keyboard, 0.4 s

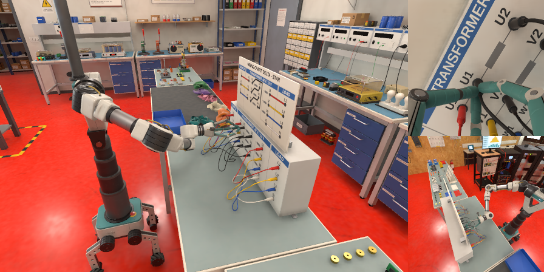R 187 589 1187, 97 3 23, -3 100 0, 1, tips 0 -1 198, 9 5 199, -8 4 200. Base. Camera 1619, -1 48 88, 100 1 0

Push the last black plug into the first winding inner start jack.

> a21 r1 s6 j1 z166 thumb 0 -102 6 index 92 53 7 middle -93 53 7
